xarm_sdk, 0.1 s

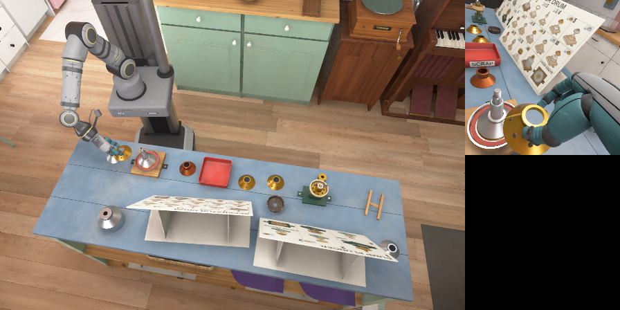R 457 43 165, -24 40 -88, 86 52 0, 20, tips 13 17 104, 13 61 105, 5 37 55. Base. Camera 1094 510 1203, -51 0 -86, 1 100 -1
arm.set_servo_cartesian([456.8, 43.3, 165.0, 179.8, -27.9, 121.2])
arm.set_gripper_position(208)
arm.move_thumb(12.9, 16.8, 104.4)
arm.move_index(12.9, 61.0, 105.5)
arm.move_middle(5.3, 37.2, 54.9)
base.move(0.0, 0.0, 0.0)

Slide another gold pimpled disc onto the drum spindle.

arm.set_servo_cartesian([441.3, 103.4, 184.3, 179.8, -28.3, 130.3])
arm.set_gripper_position(50)
arm.move_thumb(13.0, 23.2, 103.5)
arm.move_index(13.7, 54.2, 104.4)
arm.move_middle(5.3, 37.1, 54.8)
